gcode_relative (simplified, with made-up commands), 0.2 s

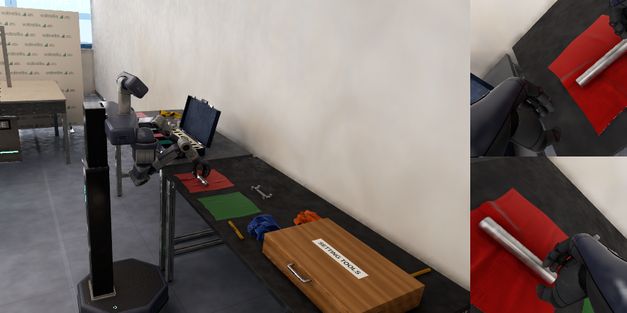R 441 -25 917, 0 0 -100, 98 18 0, 28, tips 15 25 124, 21 68 126, 4 68 125, -13 69 122, -27 71 109. L 379 195 965, 0 0 -100, -100 6 0, 26, tips 15 -26 124, 21 -67 125, 4 -68 125, -12 -69 122, -28 -71 109. Base. Camera -304 -1887 1799, 43 83 -35, 90 -43 8

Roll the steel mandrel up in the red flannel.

T1 G91 G1 X-7.8 Y-11.2 Z-2.6 A-0.2 B0.0 C0.4 S28.3
T2 G91 G1 X0.8 Y-14.3 Z-18.7 A0.0 B0.1 C-1.0 S27.3
T2 M100 (index) 0.0 -1.0 -0.5
